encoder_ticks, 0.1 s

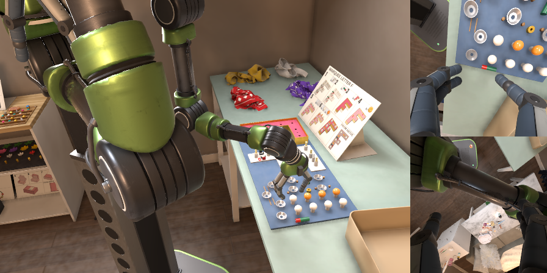R joints 29 79 128 20 115 -14, 234 -344 1599, 0 0 -100, 100 0 0, 126, tips 0 -75 146, 12 74 147, -12 74 147. L joints -12 -7 105 -31 -75 -124, 455 192 940, -3 -2 -100, 75 66 -3, 57, tips 0 37 145, 12 -36 146, -12 -36 146. Torso joints 791. Base. Camera 625 -626 1736, -42 71 -56, 89 45 -9
2374,2951,3501,2275,3357,1889,126,0,-75,146,12,74,147,-12,74,147,1909,1965,3246,1694,1191,633,57,0,37,145,12,-36,146,-12,-36,146,791,0,0,2048

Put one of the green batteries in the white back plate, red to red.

2376,2952,3503,2275,3355,1888,126,0,-75,146,12,74,147,-12,74,147,1914,2037,3080,1669,1270,700,57,0,37,145,12,-37,146,-12,-37,146,791,0,0,2048
